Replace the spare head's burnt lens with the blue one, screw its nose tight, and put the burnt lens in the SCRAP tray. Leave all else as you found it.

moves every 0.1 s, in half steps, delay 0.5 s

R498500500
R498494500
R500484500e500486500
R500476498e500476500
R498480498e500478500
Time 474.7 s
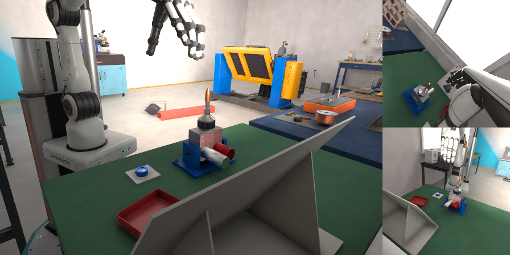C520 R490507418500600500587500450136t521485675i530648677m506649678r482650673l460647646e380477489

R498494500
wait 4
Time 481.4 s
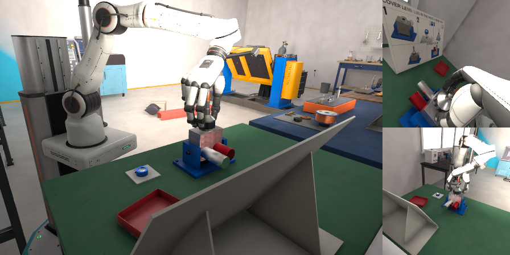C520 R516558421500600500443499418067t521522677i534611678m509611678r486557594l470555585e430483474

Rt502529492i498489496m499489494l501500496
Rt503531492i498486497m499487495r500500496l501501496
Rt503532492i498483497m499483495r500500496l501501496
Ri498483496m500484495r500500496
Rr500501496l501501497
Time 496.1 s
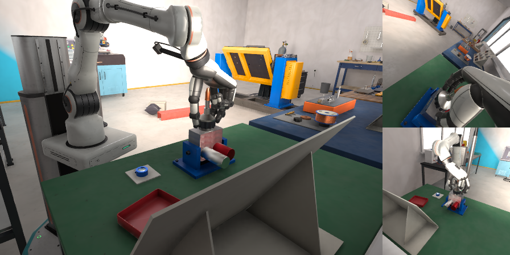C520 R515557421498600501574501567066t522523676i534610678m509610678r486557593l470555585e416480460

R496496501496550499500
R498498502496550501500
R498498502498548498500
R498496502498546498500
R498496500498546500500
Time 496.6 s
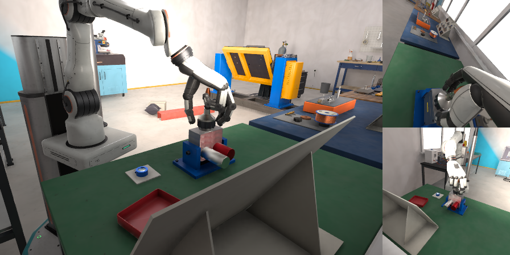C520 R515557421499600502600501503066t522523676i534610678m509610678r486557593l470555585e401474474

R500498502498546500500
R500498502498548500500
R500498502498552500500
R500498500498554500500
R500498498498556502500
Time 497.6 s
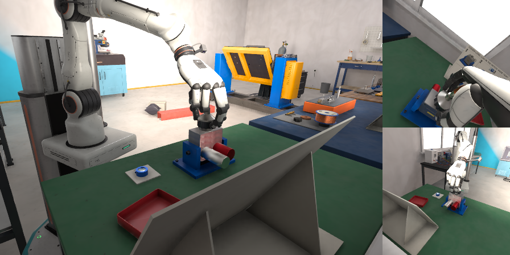C520 R515557422501600501562500421066t522523676i534610678m509610678r486557593l470555585e395473480

R500500500501590504500
R500502502501588504500
R498502500503582504500
R498502500503578504500
R498502500502558502500t500506500i500494499m500494499
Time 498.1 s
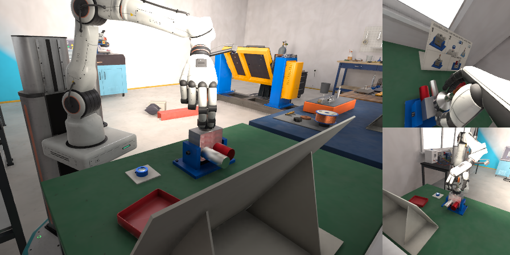C520 R515557421502600500488500401066t522523676i534610678m509610678r486557593l470555585e413476477

R498502500502528502500t500511500i500488499m500488499
Rt500512500i500488500m500487500
Rt500498500i500489500m500488500
R498500498500500500500t500504499i499500500m500499499l500500499
Rt501518496i499495498m499495497r500500497l500501497
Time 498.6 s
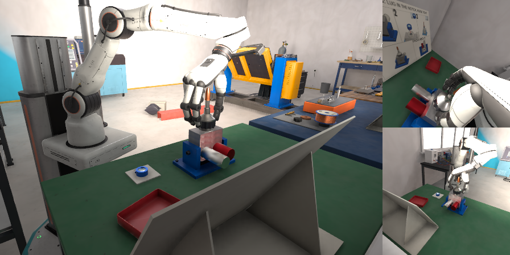C520 R515557421501600499420500440066t522523676i534610678m509610678r486557593l470555585e438488471

Rt502532492i498491497m499491495r500500496l501501496
R498498500t503534492i499487497m499488496r500500496
R496498499500484500500t503533492i499485497m500485496r500500496l501501496
R496498499500452500500r500500496
R496498499500430500500r500501496l501501497
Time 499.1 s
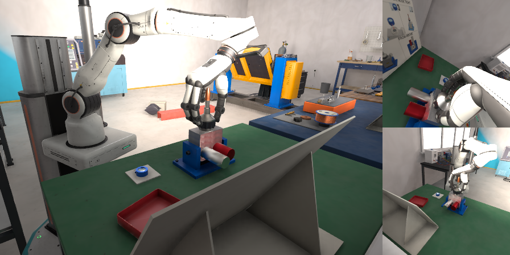C520 R515557421500600499413500450050t522526677i534599678m509598678r486557593l470555585e441491469

R496498499500420498500m500486495r500501496l500501497
R496498499500414498500
R496498499500410498500r500501496l500501497
R496498501500408498500
R496498501500404498500r499501497l500501497
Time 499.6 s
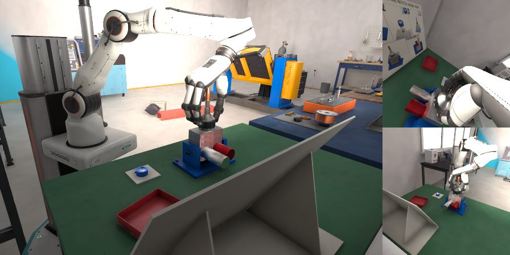C520 R516557421499600500422499437047t522530676i534599678m509599678r486557587l470557579e438488471

R496498501499404496500
R496498501499408496500r499502498l500501498
R494498501499424496500
R494500501499438496500
R496500501501444496500
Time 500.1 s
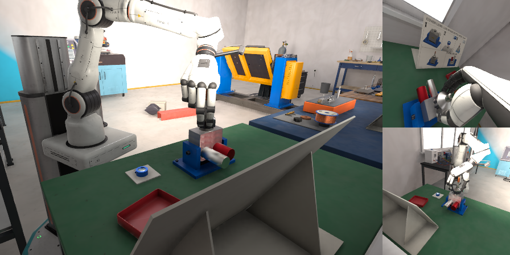C520 R516557421499600501492500400047t522530676i534599678m509598677r486559582l470558575e414476477

R496500501502448498500
R496500501502452498500
R496500501502452498500
R496500501500454498500
R496500499500454500500
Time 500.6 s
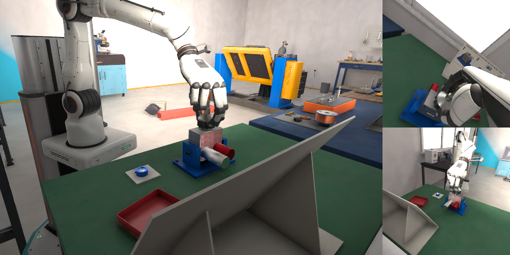C520 R516557421499600500564500423047t523531676i534600678m509599677r485560580l469560572e396473480

R496500499502452500500
R496500501502450500500
R496500501502450500500
R496500501502448500500
R496500501502440500500t501531492i497484496r500501499
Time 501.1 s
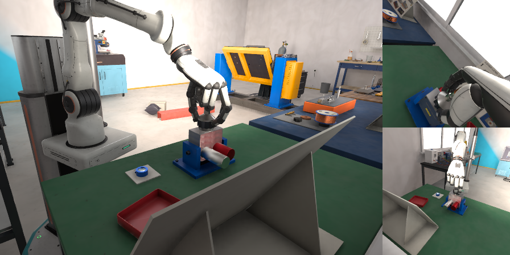C520 R516557421500600499592500460047t523531676i534600678m509599678r485561580l469560572e394473479

R496500501502434500500
R496500499502428502500
R496500499502420502500
R496500499502414502500
R496500499502412502500
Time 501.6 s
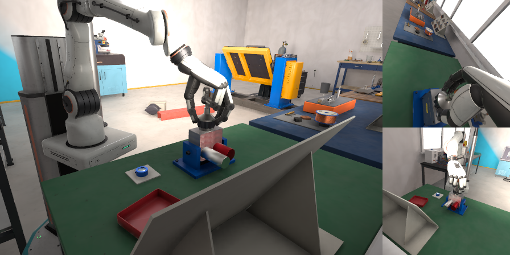C520 R516557421500600499600500506047t522531676i534600678m509600678r485561580l469560572e400474474

R496500499501414504500
R498498500501424504500
R498490500501444504500
R498488500503466504500
R498488502501486504500
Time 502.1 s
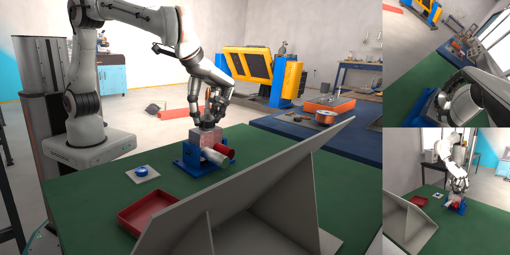C520 R516557421501600499571500570047t521532676i533601678m509600678r486561579l469560572e416480460

R498488502500496502500
hold
hold
Rt501517496i499491498m500491497
Rt500502500i500499500m500499500
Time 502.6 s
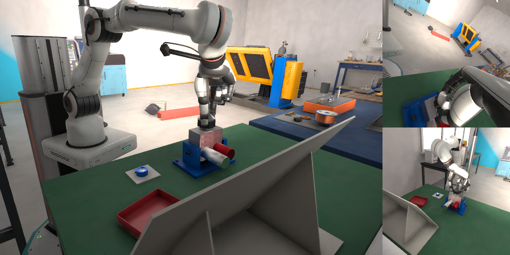C520 R516557421501600500521500598047t521531676i533600678m509600678r486561579l469560572e431491450

Rt500499500i500501500m500501500
Rt500499500i500502500m500502500
Rt500499500i500503500m500502500
Rt500498500i500503500m500503500
Rt501493500i500508500m500508500r500499502l500499502
Ri500506500r500497509l501497508
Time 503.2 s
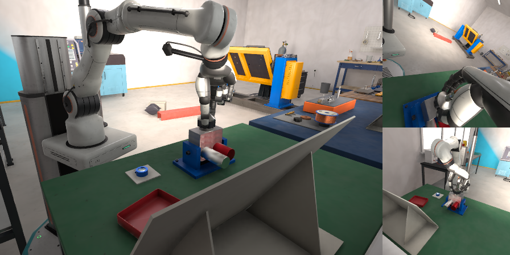C520 R516556422500600501518499598049t521530677i533601678m509600678r486561579l469560572e432491450

Rt501496500r500498506l501498505
Rr500496506l502496505
R498502498500508500500r500497505l501499506
R496506499500522500500
R496506499500542500500r500500503
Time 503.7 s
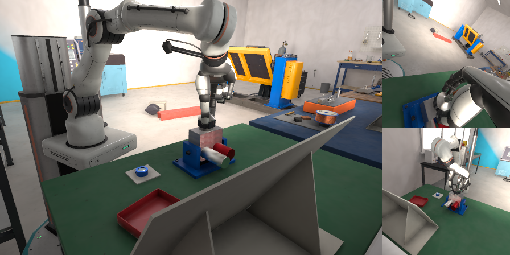C520 R516555422500600501518499598057t521526677i533605678m509605678r486561580l469559572e432491450

R496502501500566498500i500501500r500501502l500500502
R496498501500582498500r500501502
R496494501497590496500r500501502
R498494500497590496500
R498496502497582494500
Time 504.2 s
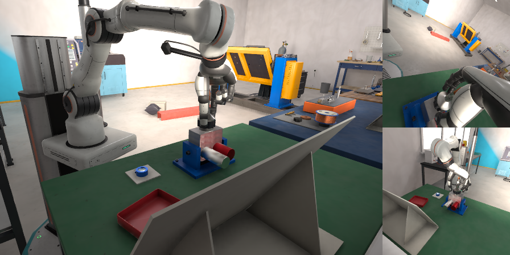C520 R516556421499600501525500597066t522522677i533609678m509610678r486555590l470555583e431490450

R498496502497576494500
R496496503497572496500
R496494501497562496500
R498496502496554497500
R498498502496550499500
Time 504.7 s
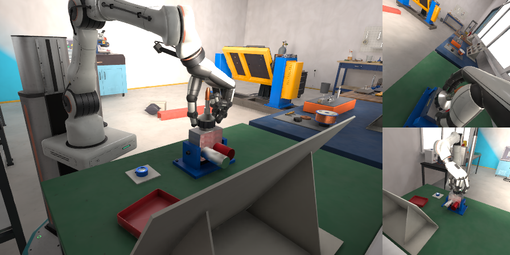C520 R515557421498600501584501555066t522522677i533610678m509610678r486557593l470555585e413478463

R498498502498550498500
R498496500498548498500
R498496500498546500500
R500498502498546500500
R500498502498546500500
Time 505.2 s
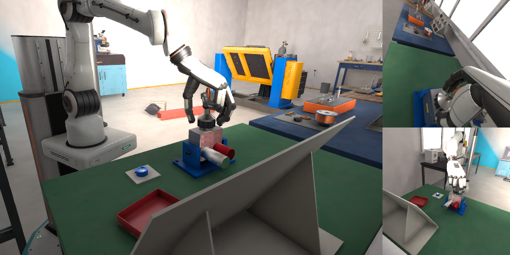C520 R515557421499600501600501495066t522522677i533610678m509610678r486557593l470555585e399474475

R498498502498548500500
R498498500498550500500
R500498500498552500500
R500496500498556500500
R500498500498568502500
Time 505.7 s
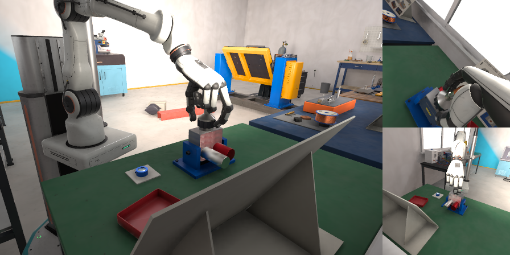C520 R515557421500600501587501451066t522522677i533610678m509610678r486557593l470555585e394473480

R500498500498584502500
R500500500499594504500
R500500500499594504500
R500500500501594504500
R500500500501590504500
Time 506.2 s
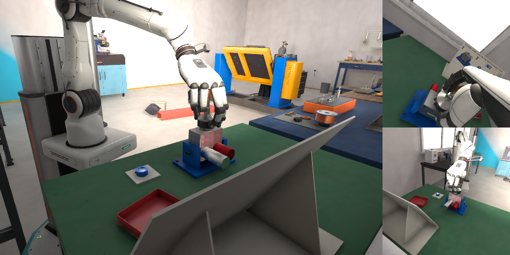C520 R515557421501600501554500416066t522522677i533610678m509610678r486557593l470555585e396473480

R500502500501588504500
R500502502502584502500
R498502500502578502500
R498502500502562502500
R498502500502530502500t500505500i500495500m500495500
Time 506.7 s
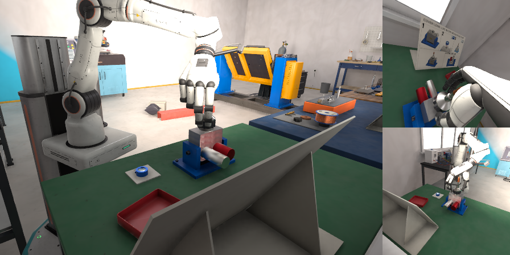C520 R515556421502600500473500404066t522522677i533610678m509610678r486557593l470555585e418478476

Rt500511500i500489500m500489500
Rt500512500i500488500m500488500
Rt500511500i500488500m500488500
R498500498t500503499i500499499m500499499
Rt501516496i499495498m500494497r500501497l501501497
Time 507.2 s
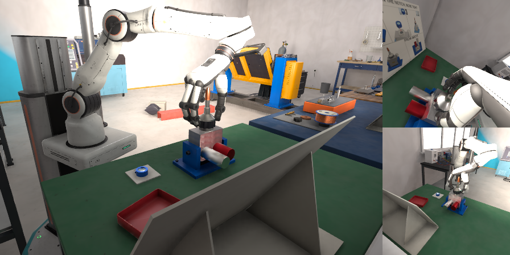C520 R516557421501600499415500447066t522522677i533610678m509610678r486557593l470555585e440490470

Rt502529493i498489497m500489495r500500496l501501496
Rt503532492i498486497m500486495r500500496
R496498499500486500500t503533492i498484497m499484495r500500496l501501496
R496498499500456500500t503533491r500500496
R496498499500432500500r500501496l501501497
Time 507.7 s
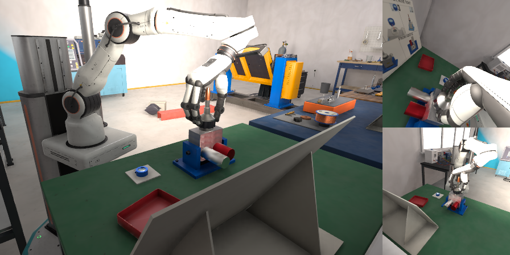C520 R515556421500600500414500450049t521529677i534600679m509599679r486557593l470555585e441491469

R496498501500422500500m500485495r500501496l500501497
R496498501498414498500
R496498499498410498500r499501496l500501497
R496498499500408498500
R496498499500408498500t501533491r499501497l500501497
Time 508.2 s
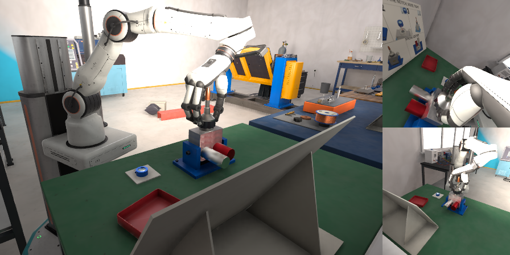C520 R516557421500600500422500437047t522531677i533599678m508599678r486557587l470557579e438488471

R496498501499404496500
R496498501499406496500r500502498
R494500501499420496500
R494500501499436496500
R494500501500444498500
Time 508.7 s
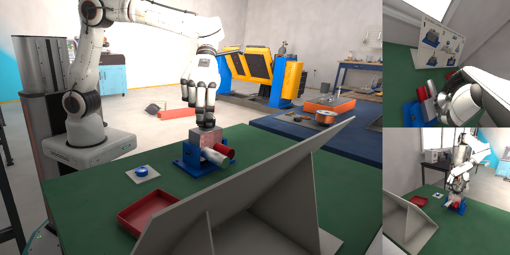C520 R516557421499600501490500400047t523531676i533599678m508599678r486558582l469559575e414477477

R496500501500448498500
R496500499502450498500
R494500499502452498500
R496500499502454498500
R496500499502454500500
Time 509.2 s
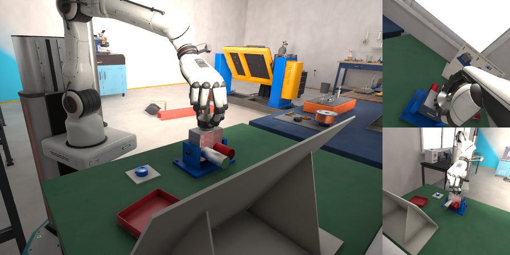C520 R516557421499600500564500423046t522532676i533600678m508599678r486560580l469559573e396473480

R496500499500452500500
R496500499500450500500t500531492i498483496r499501499
R496500499502452500500
R496500499502450500500
R496500499502442500500
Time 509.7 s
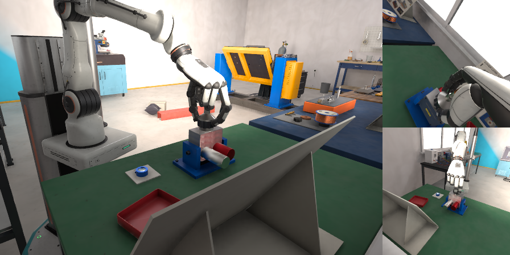C520 R516557421500600500590500456046t522532676i533600678m508600678r486560580l469559573e394473479

R496500499502434500500
R496500499502428502500
R496500499502420502500
R496500499502414502500
R496500499500414502500
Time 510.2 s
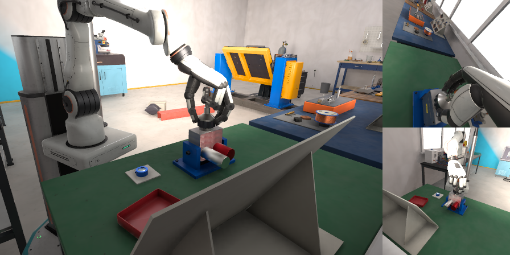C520 R516557421500600499600500505046t522532676i533600678m508600678r485560579l469559573e400474474

R498500498501414504500
R498498498503422504500
R500492498503442504500
R500488500501464504500
R500488502500482502500
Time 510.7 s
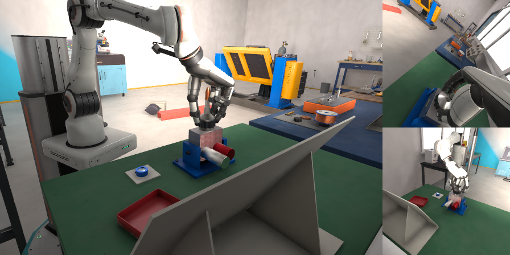C520 R516557422501600500572500569046t521532676i533600678m508600678r485561579l469559573e415480461

hold
R498488500
hold
Rt501519496i499490498m500490497
Rt500503500i500498500m500498500l500501500
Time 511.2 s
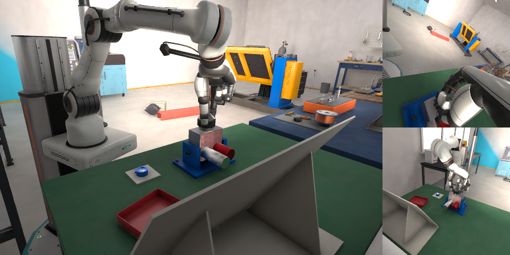C520 R516556421501600500522499598046t521532676i533600678m508600678r485561579l469559573e431491450

Rt500499500i500501500m500501500l500500501
Rt500499500i500501500m500501500l500499500
Rt500499499i499502499m500502499l501499500
Rt500498500i500502500m500503500l501500500
Rt500493500i500508500m500508500r500498503l501498503
Ri500508500m500508500r500499505l501497504
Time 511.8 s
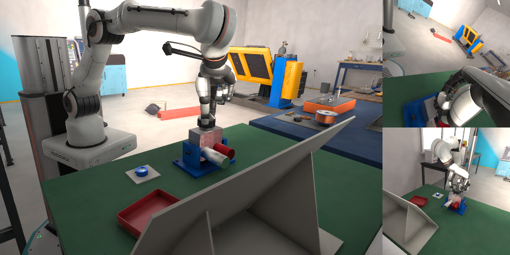C520 R516556422500600501518499598048t521531677i534600678m508600679r485561579l469560573e432491450

Rm501506500r501496507l501497508
Ri500502500r500498508
Rr500500506
Rr500500506l501500502
R498500500500506500500t500501500r500500503l501500502
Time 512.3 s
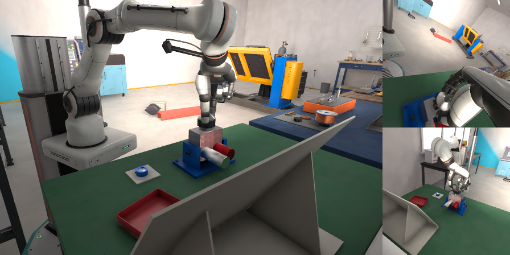C520 R516555421500600501518499598056t521527677i534605678m508605678r485560580l469559573e432491450

R496506499500520500500r500500503l501500503
R496508499500540500500r500500502
R496502501500564500500
R496498501498582498500
R496496501497590496500
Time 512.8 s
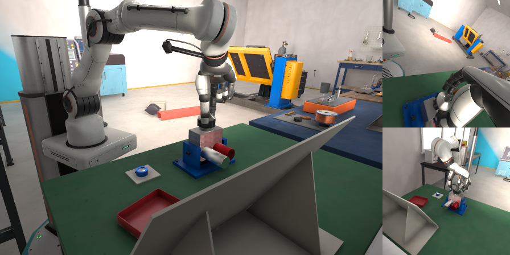C520 R516555421500600501517499598067t521522677i534611678m509611678r486558590l469556581e432491450

R496494501497590494500
R498494500497584494500
R498496502497576494500
R498496502497572496500
R496494503497564496500
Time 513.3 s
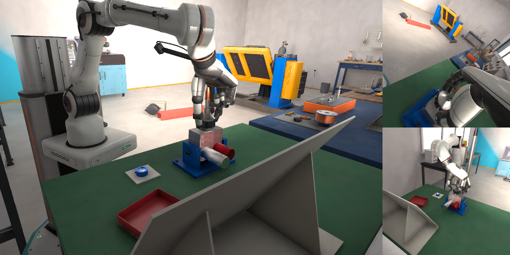C520 R516557421498600501552500585066t521523677i534611678m509611678r486557594l470556584e421483456

R498494502497556496500
R498498500498550498500
R498498500498548498500
R498498502496548499500
R498496502496548499500
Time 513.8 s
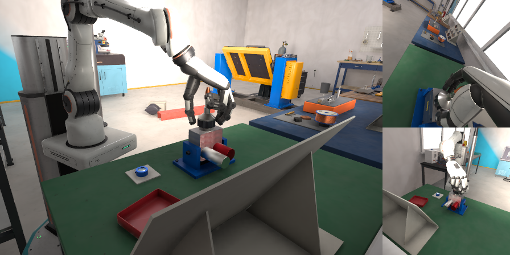C520 R515557421499600501597501524066t521523677i534611678m509611678r486557594l470556584e403475471

R500496502498548500500
R500496502498546500500
R500498500498548500500
R498498500498552500500
R500498500498554500500
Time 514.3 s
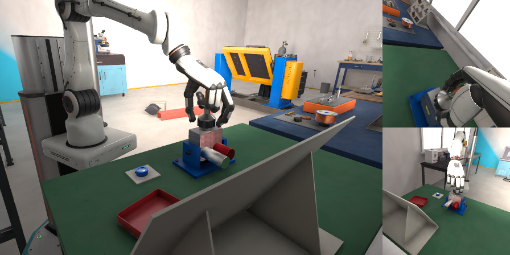C520 R515557421500600501595501468066t521523677i534611678m509611678r486557594l470556584e395473479

R500496500498556500500
R500498500498568502500
R500498500498584502500
R500500500498594502500
R500498500500594502500
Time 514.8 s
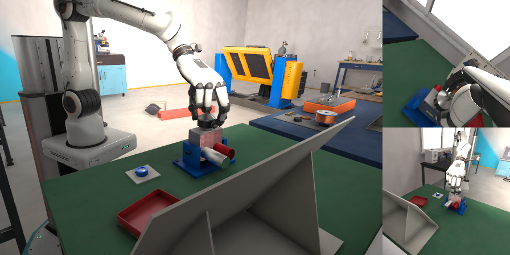C520 R515557421500600501574500433066t521523677i534611678m509611678r486557594l470556584e394473480

R500500500501592504500
R500500500501590504500
R500502502501586504500
R500502500502584502500
R500502500502580502500
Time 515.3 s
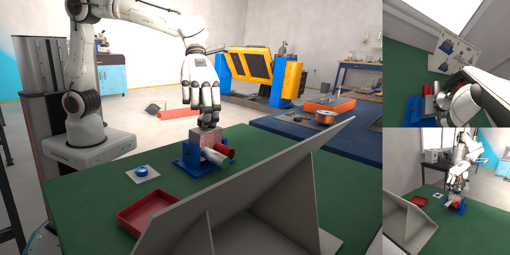C520 R515556421502600500507500400066t521523677i534611678m509611678r486557594l470556584e407475478

R498502500502562502500t500505500i500494500m500494500
R498502500502532502500t500511500i500489500m500489500
Rt500512500i500487500m500487500
Rt500511500i500487500m500487500
Rt501506498i500499499m500498498r500500499
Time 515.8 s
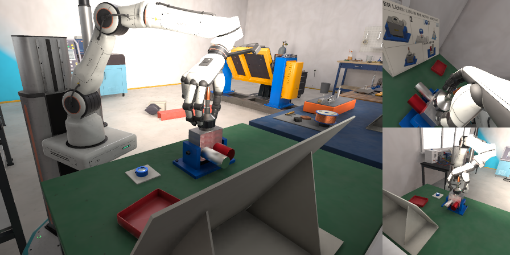C520 R515556421501600499431500428066t521523677i534611678m509611678r486557594l470556584e433485473

Rt502519495i499495497m499494496r500500496l500500497
Rt503531491i498490496m499489494l501500496
Rt502532492i498487497m499487495r500500496l501501496
R496496499500486500500t502532492i498485497m500485495r500500496l501501496
R496496499500456500500r500500496
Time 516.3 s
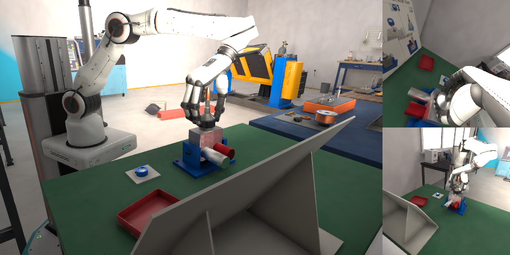C520 R516556421500600499413500450049t521529677i534599679m509600679r486557594l470556584e441491469

R496496499500432500500r500501496l500501497
R496496499498420500500r500501496l500501497
R496496499498414498500
R496496499500410498500r500501496l500501497
R496496499500408498500
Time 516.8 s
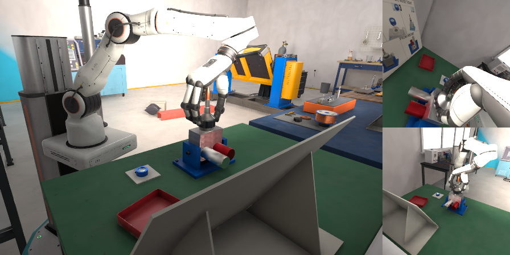C520 R516557421500600500415500447047t522531676i534599677m509600677r486557589l470557580e441490469

R496496499498408498500
R494498501497404496500r499502498l500501498
R494498499499408496500
R494498499499422496500
R496498499499436496500t501532492r500502499
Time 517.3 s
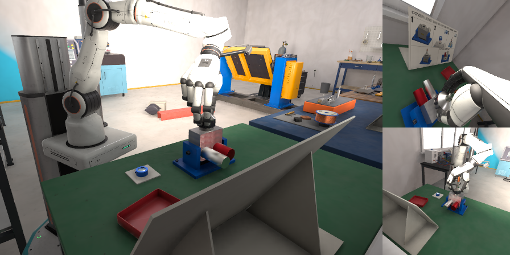C520 R516557421499600501474501403047t522531676i534599677m509600677r486558583l469558575e419478476

R496498501499444496500
R496498499500448498500
R494498499500450498500
R496498499500452498500
R496498499502452498500
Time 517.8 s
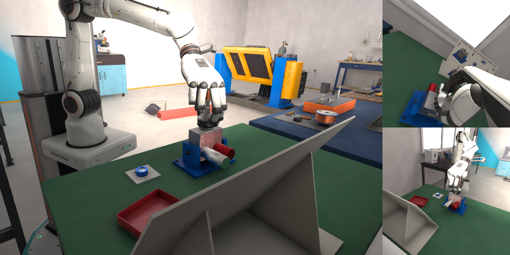C520 R516557421499600500554501416047t522531676i534599678m509600677r486560580l469560572e398473479

R496498499502452498500
R496498499502452498500
R496498499500450500500
R498498498500450500500t500530492i498484496m499484495
R498498498502450498500
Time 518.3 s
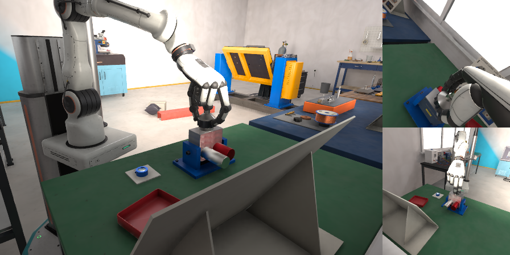C520 R516557422499600500588501452047t522532676i534600678m509601678r486561579l469560572e394473480

R496498499502442500500
R496498499502434500500
R497498496502428500500
R498498498502420502500
R498498498500412502500
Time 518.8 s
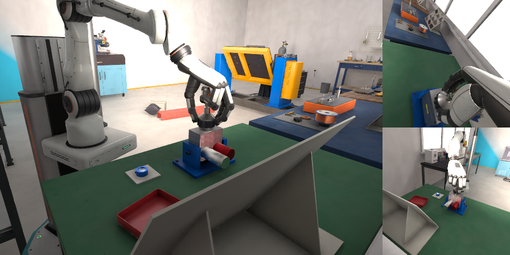C520 R516557421499600499600501497047t522532676i534600678m509601678r486561579l469560572e399473476

R498500498502412502500
R498500498502414502500
R500496498503424504500
R500490502501444504500
R502486502501464504500
